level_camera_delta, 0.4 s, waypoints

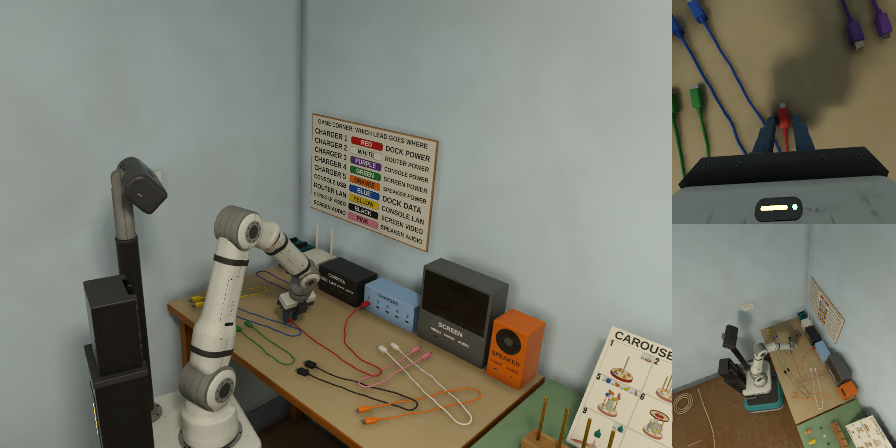R -119 955 1627, -24 90 36, 82 -1 58, 24. Base. Camera 970, 1 36 93, 100 -3 0

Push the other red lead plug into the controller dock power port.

R500501500500500500482 B500500500
